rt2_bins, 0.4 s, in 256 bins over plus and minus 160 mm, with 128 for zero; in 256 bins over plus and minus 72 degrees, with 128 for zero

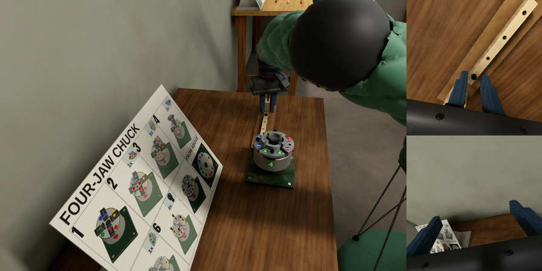R 551 -456 1308, 94 16 -29, 4 -93 -37, 110. L 548 -280 876, 0 0 -100, 99 13 0, 22. Camera 711 543 1416, 6 -79 -61, -100 -2 -8

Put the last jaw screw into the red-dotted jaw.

0 128 128 128 128 128 128 0 128 128 118 128 128 128 205
